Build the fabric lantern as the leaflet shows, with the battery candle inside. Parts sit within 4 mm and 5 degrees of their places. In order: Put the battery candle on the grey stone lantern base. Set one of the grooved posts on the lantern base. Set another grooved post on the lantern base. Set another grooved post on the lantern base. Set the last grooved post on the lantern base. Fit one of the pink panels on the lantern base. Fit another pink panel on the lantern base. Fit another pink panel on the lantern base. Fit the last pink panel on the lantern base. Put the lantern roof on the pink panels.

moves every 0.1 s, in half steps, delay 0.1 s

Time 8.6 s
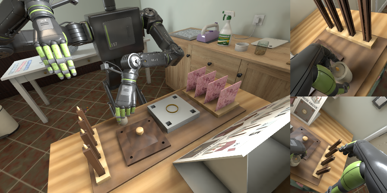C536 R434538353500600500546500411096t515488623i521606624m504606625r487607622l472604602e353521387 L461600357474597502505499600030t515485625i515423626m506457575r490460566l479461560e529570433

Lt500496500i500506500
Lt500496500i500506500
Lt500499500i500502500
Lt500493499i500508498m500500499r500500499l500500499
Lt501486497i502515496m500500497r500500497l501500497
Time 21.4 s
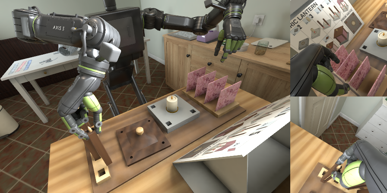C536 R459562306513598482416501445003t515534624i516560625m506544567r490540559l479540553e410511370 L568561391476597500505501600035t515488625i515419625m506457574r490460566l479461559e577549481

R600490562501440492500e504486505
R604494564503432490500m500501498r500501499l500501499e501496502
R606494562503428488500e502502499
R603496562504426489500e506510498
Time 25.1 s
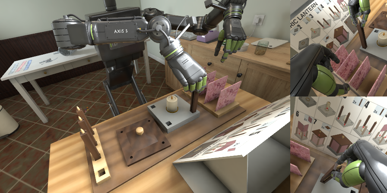C536 R534569350524595522547508412004t515534624i516560625m507546563r490542556l478542551e433520374 L569561391476597500505501600035t515488625i515419625m506457574r490460566l479461559e577549481

R506508531479500509500
R502508519486500505500
R499508508494500502500
R497504502
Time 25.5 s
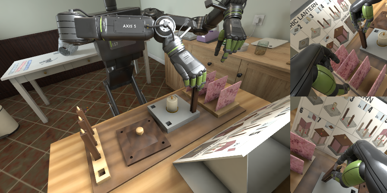C536 R535572355520598509547499412004t515534624i516560625m507546563r490542556l478542551e437516376 L569561391476597500505501600035t515488625i515419625m506457574r490460566l479461559e577549481

hold
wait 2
R497502502t502517494i503483493
R497504502t499500500i500499500
Rt500498500i500502500
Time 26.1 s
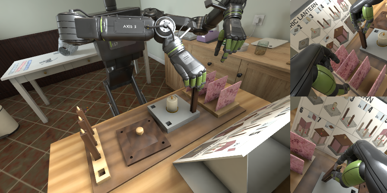C536 R535572355520598509547498412004t515533624i516560625m507546563r490542556l478542551e437517376 L569561391476597500505501600035t515488625i515419625m506457574r490460566l479461559e577549481

Rt500496500i500504500
R497502500t500492500i499509500m500500502r500499502l500499501
Rt500491500i499509500m500498507r501497503l501497503
Rt500495500i500505500m500499504r500499506l501498505
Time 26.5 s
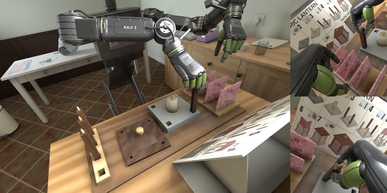C536 R535573355519598509547499412011t515529624i515564626m507546563r490542556l478541551e437517376 L569561391476597500505501600035t515488625i515419625m506457574r490460566l479461559e577549481

Rt500501500i500500499m500499506
R497484502t500493500i500508500m500500505r500500503
R496466501t500492500r500500502l500501503
R493454498m500500503r500500502e499474506
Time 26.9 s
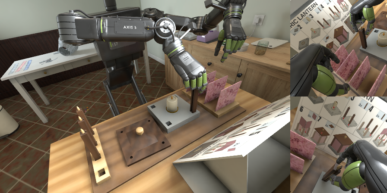C536 R535572355519598509547499412018t515524624i515571625m507544571r490540562l479539556e437517376 L569561391476597500505501600035t515488625i515419625m506457574r490460566l479461559e577549481

R486450495m500500502r500500502l500500502e492474503
R467456487498500501500r500500502l500500501e474478495
R441466475r500500502
R415476462498500504500l501500501
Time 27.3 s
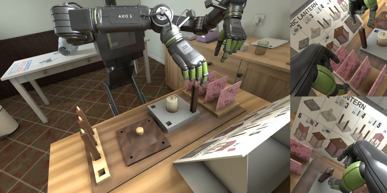C536 R532562354519598508547498412029t515516624i515578626m507544574r490540564l478540558e434511376 L569561391476597500505501600035t515488625i515419625m506457574r490460566l479461559e577549481

R397486455498500507500 L496498501
R391490453498502507500e412492484
R388492453496502508500l500499501e410490491
R388492453496500508500e415496495
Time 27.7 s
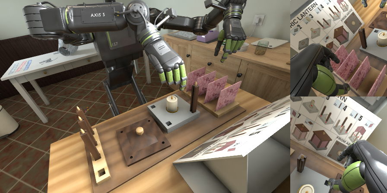C536 R509559343515599506546498411030t515516624i515578626m507544574r490540566l479540559e411508371 L568561391476597500505501600035t515488625i515419625m506457574r490460566l479461559e577549481

R389492451497500510500e416502499
R389494451497500510500e418506502
R389494451495500509500e424506506
R388494453496502508500e425506510
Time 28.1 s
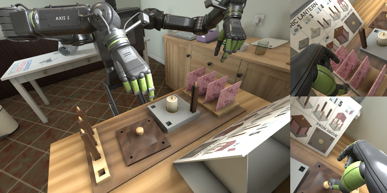C536 R488558333509600504546499411030t515516624i515578626m507544574r490540566l479539560e397509371 L569561391476597500505501600035t515488625i515419625m506457574r490460566l479461559e577549481

R388494453496502508500e427510513
R391494453496500508500e434512516
R392496452498500507500e438514518
R403502456499500506500
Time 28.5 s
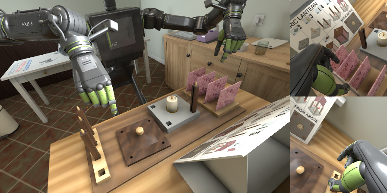C536 R461557321503600500546499411030t515516624i515578626m507544574r490540566l479539560e376511375 L568561391476597500505501600035t515488625i515419625m506457574r490460566l479461559e577549481

R418510465498500504500
R445522477
R471530489
R490524497
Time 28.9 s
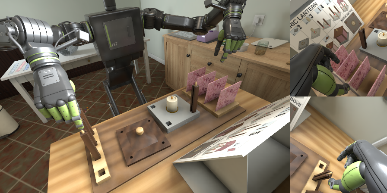C536 R446560314501600499546499411030t515516624i515578626m507544574r490540566l479539560e370515377 L568561391476597500505501600035t515488625i515419625m506457574r490460566l479461559e577549481

hold
hold
hold
hold
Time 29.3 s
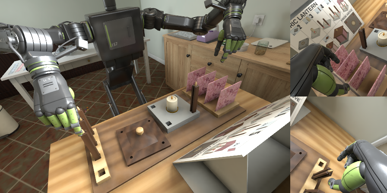C536 R445563313500600499546499411030t515516624i515578626m507544574r490540566l479539560e369516377 L568561391476597500505501600035t515488625i515419625m506457574r490460566l479461559e577549481

R498498501
R498504501t500505500i500494500
R497522502
R497542502t500505500i500494500
R497548502500502500500t500504500i500494500e502514496
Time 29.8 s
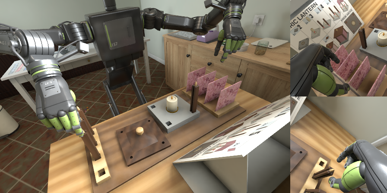C536 R445567314500600499546499411023t515520624i515573626m507544574r490540566l479539560e369517377 L568561391476597500505501600035t515488625i515419625m506457574r490460566l479461559e577549481

R498542501t500504500i500494500e505506496
R500522503t500504500i500494500e503504498
Rt500504500i500493500
R500498503t500504500i501494500
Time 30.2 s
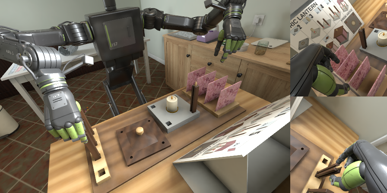C536 R444574313500600499545499411016t515524624i515566626m507544574r490540566l479539560e369519377 L568561391476597500505501600035t515488625i515419625m506457574r490460566l479461559e577549481

Rt500504500i501493500
Rt500505500i501493500
Rt500505500i501494500
Rt499502500i500495500
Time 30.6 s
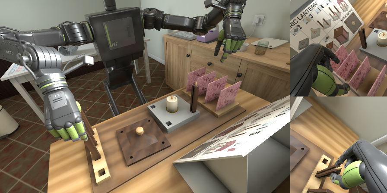C536 R445574313500600499545499411007t515528625i516559626m507544574r490540566l479539560e369519377 L568561391476597500505501600035t515488625i515419625m506457574r490460566l479461559e577549481

Rt501513496i502486494m500500499r500500499l500500499
Rt502525491i504474488m500500497r500500497l501500497
Rt504534485i507468481
R500494503i506469483m500500497r500500497l501501497
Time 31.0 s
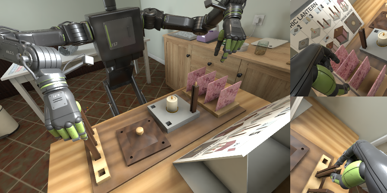C536 R445574313500600499545499411005t515530624i517556626m507544572r490540564l479539558e369519377 L568561391476597500505501600035t515488625i515419625m506457574r490460566l479461559e577549481

R500476503t505534485i506468482m500500497r500500497l501501497
R502456503t505533486m500500497
R505444504m500500497r500500497l500500498
R515440506503500500500m500500497r500500497l500500498
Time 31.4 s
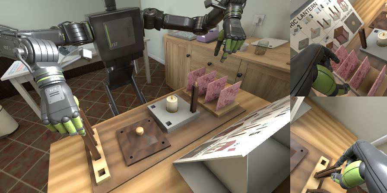C536 R445568314500600499545499411005t514530624i516556625m507544569r490540561l479540555e369518377 L568561391476597500505501600035t515488625i515419625m506457574r490460566l479461559e577549481

R535442513504500499500
R560448522504500499500m500500497r500501498l500501498
R583460529506500498500e561470484
R598470536510500497500m500500497r500501498e577470481
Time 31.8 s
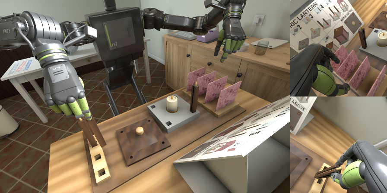C536 R455557317501600503545502411005t514530624i516556625m507544566r490540558l479540553e374513375 L568561391476597500505501600035t515488625i515419625m506457574r490460566l479461559e577549481

R606480540512500496500e585476483
R610488541512500496500i507469483m500501498r499501499l500501499e592484485
R612494540512500496500e594492488
R609500540512502496500e597498491
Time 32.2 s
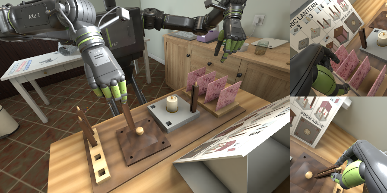C536 R482553327504599513545509411005t514530624i516556625m507545563r490542556l478541551e397507372 L569561391476597500505501600035t515488625i515419625m506457574r490460566l479461559e577549481

R605510538509502495500t506534485r500502499e593504496
R595520535509500495500e584512501
R575532528e570516502
R553540520503500498500
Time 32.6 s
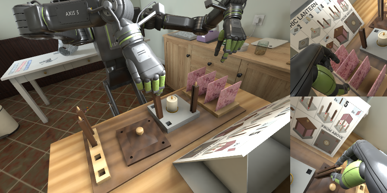C536 R501557334506598519545514412005t515530624i516556625m507545563r490543556l478542551e412508371 L569561391476597500505501600035t515488625i515419625m506457574r490460566l479461559e577549481

R527540512
R509532505
R500518503
R497508502
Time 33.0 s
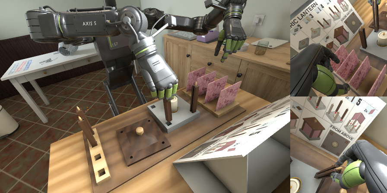C536 R507565336507598520545515412005t515530624i516556625m507545563r490543556l478542551e419512371 L569561391476597500505501600035t515488625i515419625m506457574r490460566l479461559e577549481

hold
hold
hold
R496500498502502499500
R496502495503506500500
